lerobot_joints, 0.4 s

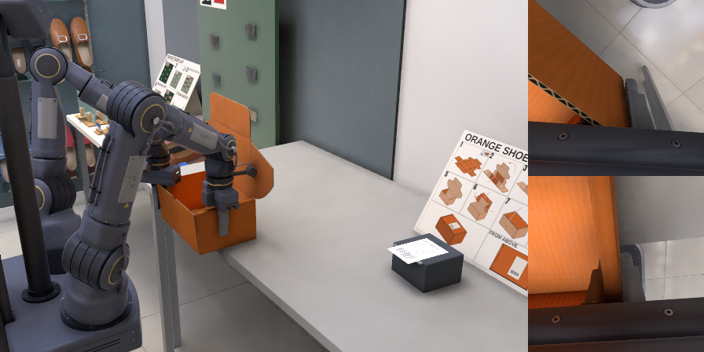R joints -32 21 -15 107 -16 60 29, 403 -127 55, 0 0 -100, -3 -100 0, 9. L joints -50 16 -31 119 -12 54 -116, 347 120 42, 0 -1 -100, -59 80 -1, 17. Torso joints 346. Base. Camera -227 -1323 738, 50 78 -37, 84 -54 -1
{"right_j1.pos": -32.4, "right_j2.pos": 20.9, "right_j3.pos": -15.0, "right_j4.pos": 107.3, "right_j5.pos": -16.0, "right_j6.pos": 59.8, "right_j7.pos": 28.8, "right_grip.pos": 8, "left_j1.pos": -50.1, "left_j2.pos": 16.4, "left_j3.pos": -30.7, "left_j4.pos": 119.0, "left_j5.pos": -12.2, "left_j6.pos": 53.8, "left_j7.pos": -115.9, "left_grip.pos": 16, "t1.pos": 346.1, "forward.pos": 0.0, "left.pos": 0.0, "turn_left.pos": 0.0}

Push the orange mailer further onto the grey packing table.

{"right_j1.pos": -31.8, "right_j2.pos": 21.7, "right_j3.pos": -15.1, "right_j4.pos": 107.7, "right_j5.pos": -16.0, "right_j6.pos": 58.7, "right_j7.pos": 28.3, "right_grip.pos": 5, "left_j1.pos": -49.7, "left_j2.pos": 16.9, "left_j3.pos": -30.7, "left_j4.pos": 118.8, "left_j5.pos": -11.9, "left_j6.pos": 54.2, "left_j7.pos": -116.1, "left_grip.pos": 7, "t1.pos": 346.0, "forward.pos": -0.1, "left.pos": 0.1, "turn_left.pos": 0.0}
